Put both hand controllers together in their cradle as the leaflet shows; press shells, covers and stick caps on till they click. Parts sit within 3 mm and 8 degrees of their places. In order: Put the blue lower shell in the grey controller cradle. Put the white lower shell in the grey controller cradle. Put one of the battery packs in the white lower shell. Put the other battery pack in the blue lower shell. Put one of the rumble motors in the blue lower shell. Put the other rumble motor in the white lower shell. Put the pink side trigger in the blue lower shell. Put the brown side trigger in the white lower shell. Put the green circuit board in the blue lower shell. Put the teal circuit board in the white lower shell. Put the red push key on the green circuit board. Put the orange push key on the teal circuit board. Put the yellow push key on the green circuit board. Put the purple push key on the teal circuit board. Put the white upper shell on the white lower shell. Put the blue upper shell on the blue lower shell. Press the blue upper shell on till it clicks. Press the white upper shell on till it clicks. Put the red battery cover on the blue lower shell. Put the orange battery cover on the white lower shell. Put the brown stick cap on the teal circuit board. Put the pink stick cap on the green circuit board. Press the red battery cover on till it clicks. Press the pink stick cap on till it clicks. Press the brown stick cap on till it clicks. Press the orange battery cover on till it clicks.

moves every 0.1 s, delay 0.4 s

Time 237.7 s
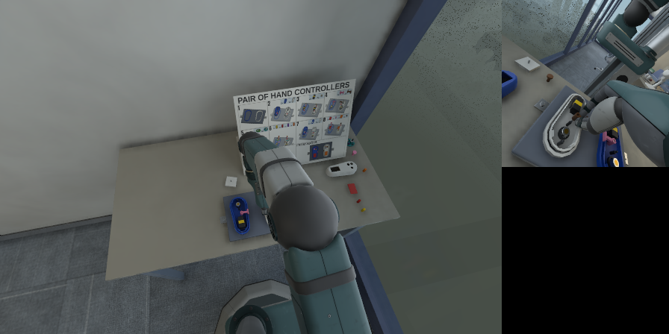C560 R513680315511599494514493401000t515538624i516557625m506544569e518580275 E577560

Rt500499500i500501500
Rt500497500i500502500
hold
Rt500499500
Rt500498500m500500502
Rt500498500i500501500
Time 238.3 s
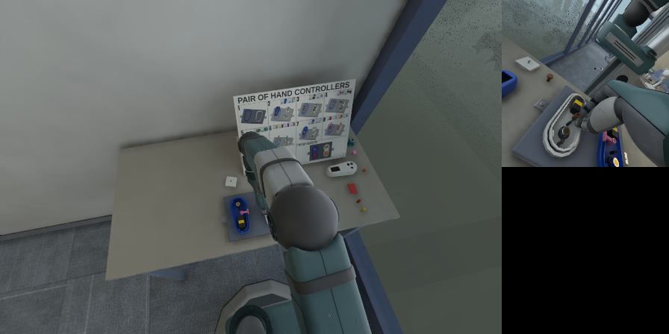C560 R512680315511599494514493401000t515537624i516557625m506544569e518580275 E577560

Rt500498500m500500502
Ri499501500m500500502
Rm500500502
R500499500m500500502
R500497500m500500502
R500493500t500493500i499507500
R500488500t500492500i499508500
R500485500
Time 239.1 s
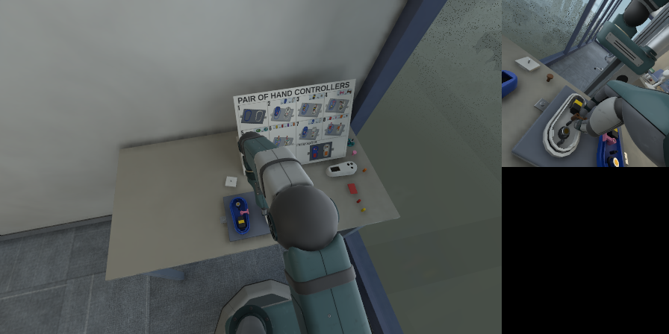C560 R512680315511599494514493401003t515534624i516560625m506544572e518580275 E577560

R500489500i500503500
hold
R501500500500500500500
hold
R500499499t500501500
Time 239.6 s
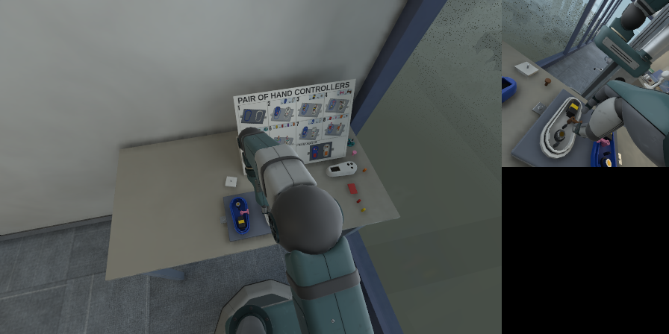C560 R512675315511599495514493401015t515526624i515567625m506544574e518576274 E577560

R499494499503503498500t501505499i501497499m500499499
R499490500507507495500t500501500i500501500m500499500
R501489503511514491500t500503500i500498500m500500499
R502492506515520489500t500502500m500500497
R502495510518524488500i500497500
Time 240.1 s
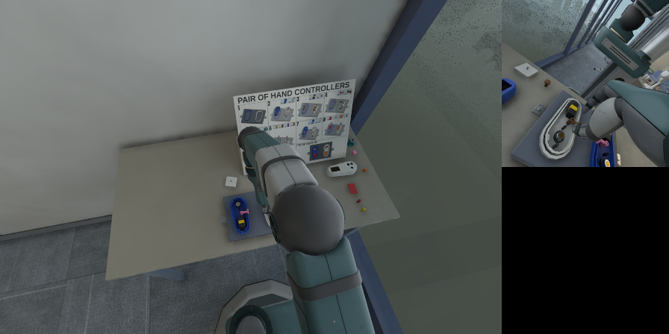C560 R513674315511599495513494401014t515527624i515567625m506544574e518576273 E577560

R502497511519527489500t500498500i500501500m500500502
R503498512518528490500m500500502
R504499513517529492500m500500502
R504499514517530493500m500500501
R504499514517531495500
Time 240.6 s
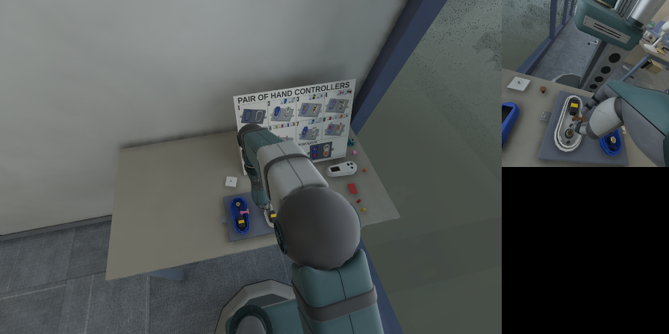C560 R514670319531594513481520404009t515530624i516565625m507543571e519568269 E577560

R504500514516531496500
R504500514516531498500
R505500514515531499500
R505499514515531501500
R505500514514532502500
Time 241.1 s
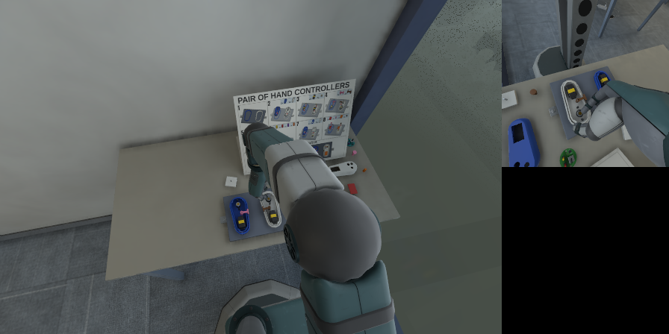C560 R516669327553583518439551439012t515528624i516567625m507543574e521563266 E577560

R504500514514532504500
R505500514514532505500
R505499514514531506500
R505500514513531508500
R506500514513531509500
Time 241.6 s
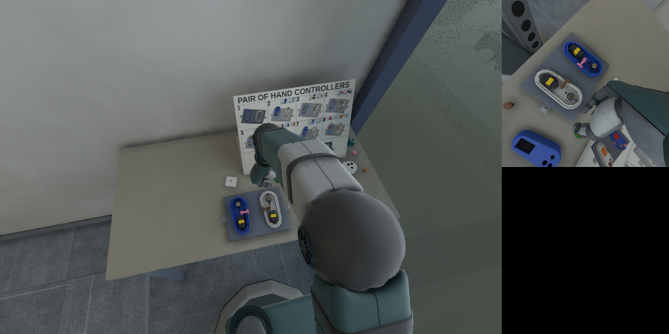C560 R519669334560580505420560499012t515528624i516567625m507543574e525559264 E577560

R506500513513531510500
R506500513513530512500
R507501513513530513500
R507502512513529514500
R506505509512527515500
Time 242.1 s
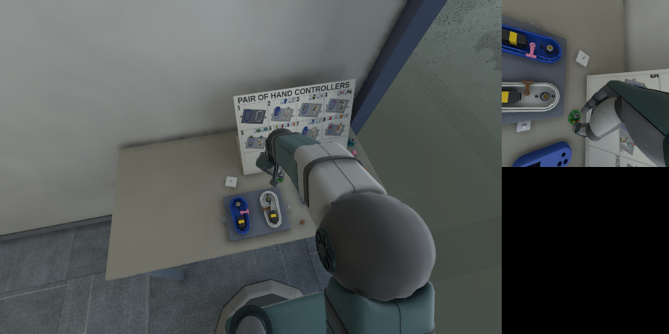C560 R521669341547588494430542558012t515528624i516567625m507543574e528556262 E577560

R505507505511524514500
R503509502509518511500
R502509500506511508500
R501506500503506504500
hold
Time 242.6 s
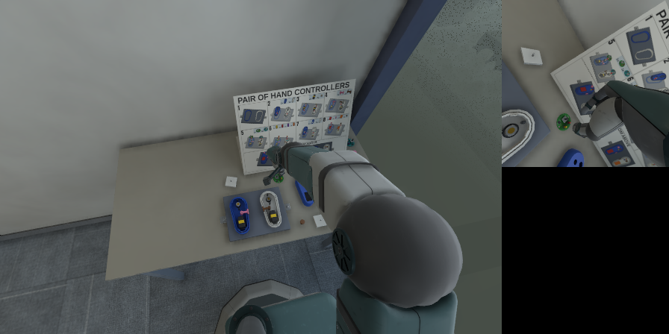C560 R524671348520598496466510593012t515528624i516567625m507543574e532555261 E577560

hold
hold
R500506499t500501500
R500512499t500504499i500497499m500500498
R501514499t500501500i499500500m499500500
R501514500t500503500i500498500m500500499
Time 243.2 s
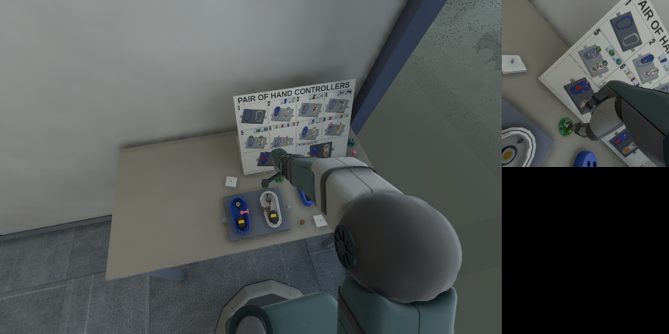C560 R524675348509600502480500598012t515528624i516567625m507543574e533555262 E577560

R500514500m500500497
R500514499i500497500
R500513499t500499500i500501500m500500502
R500510499t500503500i500498500m500500502
R500507500t500501500i500499500m500500503
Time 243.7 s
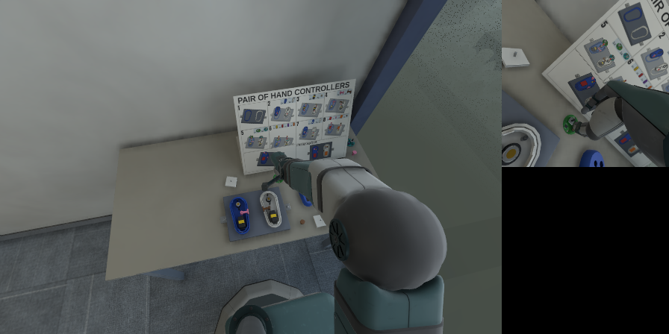C560 R524680348510600501479501598010t515530624i515566625m506543573e533558265 E577560

R500503500t500502500i500497500m500500499
R500501500t500497501i500501501m500500501
Rt500503501i500497501
Ri500496500
Rt500506500i500494500
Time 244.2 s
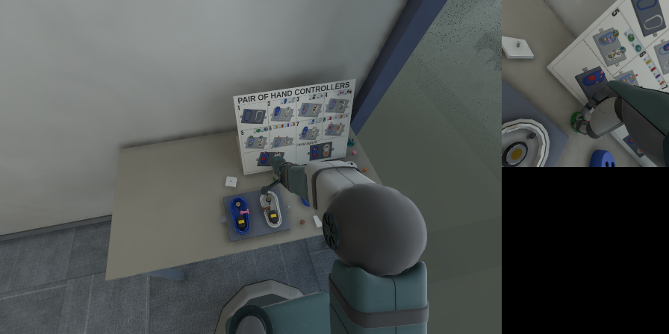C560 R524686348510600502479500598006t515533624i516563625m507543573e533562267 E577560

Rt500503499i500496499
Rt500505498i501494498m500500498
Rm500500497
Rt500507498m500500497
Ri501495499m500500497
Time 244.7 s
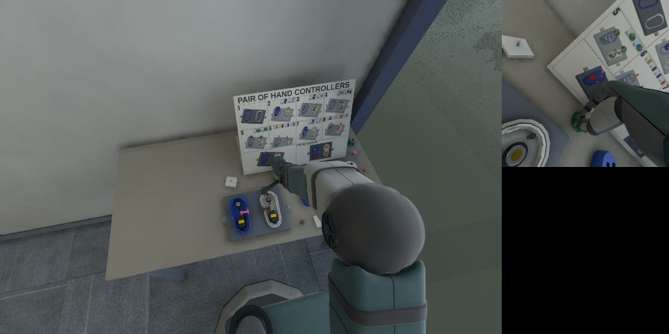C560 R524687348510600502479500598002t515535625i515560626m507543574e533562268 E577560

Rm500500497
hold
hold
R500489500
R500477498
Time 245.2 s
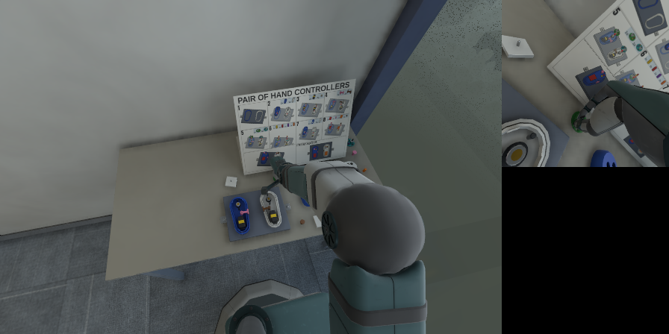C560 R524687348510600502479500598001t515535624i516559626m507543570e533562268 E577560

R501464492
R503460484
R505474469
R507493457
R507504461
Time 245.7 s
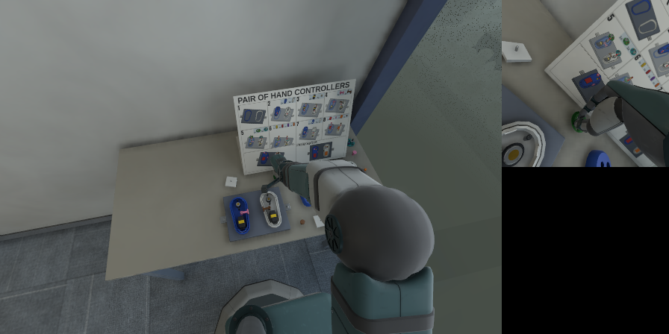C560 R524682347510600502479500598001t515536624i516560626m507543568e533559265 E577560

R505507472499501500500
R502505485t502506499m500501499
R501502495500500500500
hold
R500500500
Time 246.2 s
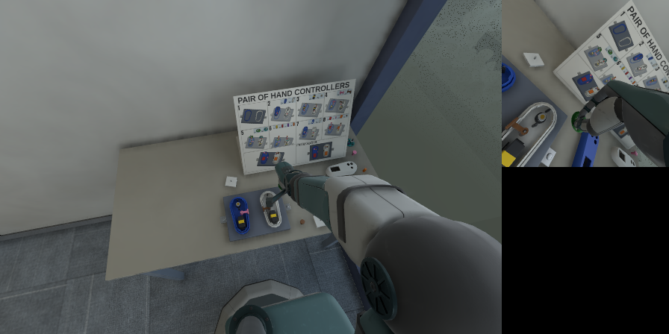C560 R527672331510599502480500598001t515536624i516560626m507543568e534547253 E577560

B499500500
B492500500
B478500500
B463500500
B451500500
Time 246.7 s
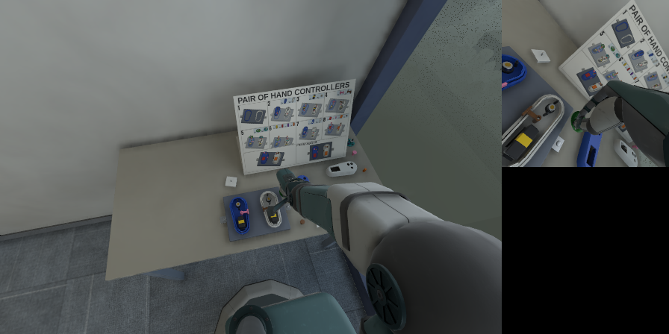C560 R527673327510599502480500598002t516536625i516560626m507544567e535546252 E577560

B444500500
B443500500
B447500500
B455500500
B466500500
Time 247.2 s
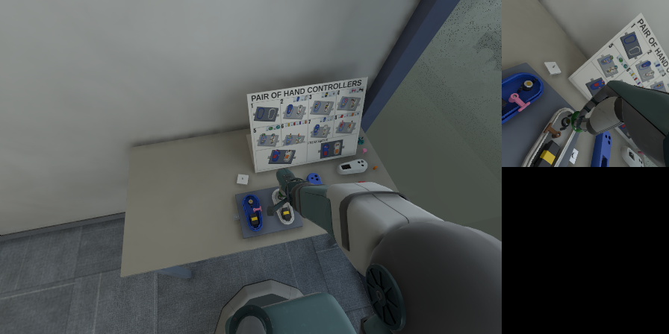C560 R527673327510600502480500598002t516536625i516560626m507544567e534546252 E577560

B481500500
hold
hold
hold
hold
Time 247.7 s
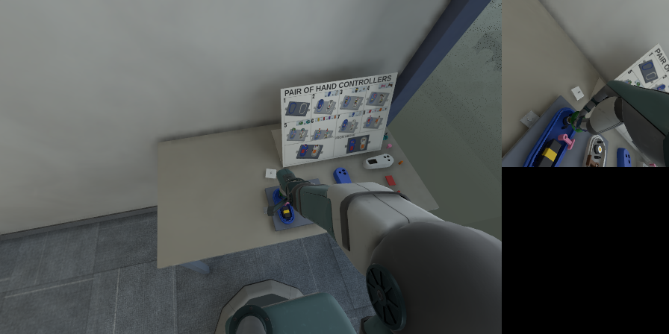C560 R528673328510599502480500598002t516536625i516560626m507544567e535546252 E577560

hold
hold
R500502500t500505498i501494498
R500504501
R500503501
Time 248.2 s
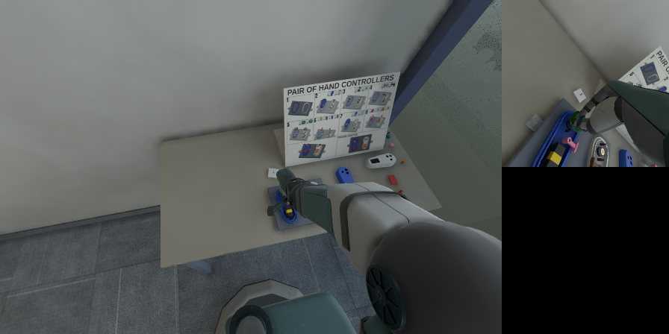C560 R527673327510599502480500598002t516536625i516560626m507544567e535546252 E577560

R500501500
hold
hold
R500503500
R500506500
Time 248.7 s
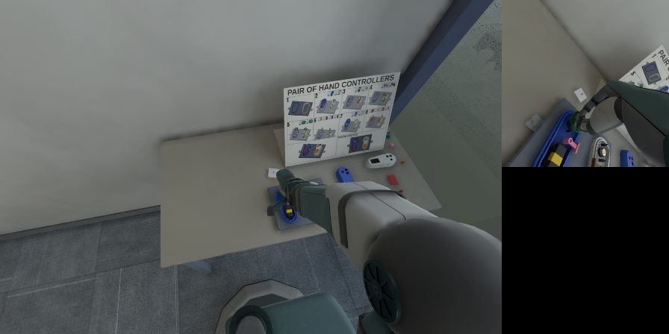C560 R527674328510599502480500598002t516535625i516559626m507544567e535547253 E577560

R500505500
R500504500
R500503499
R500503499
R500503500
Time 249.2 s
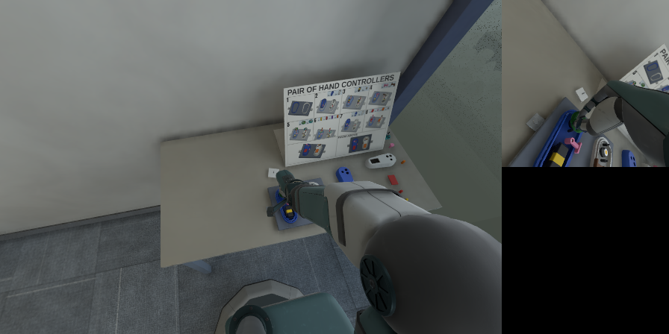C560 R527676328510599502480500598002t516535625i516559626m507544567e534547254 E577560

R500503500
R500502500
hold
hold
Rt500505499i500496499
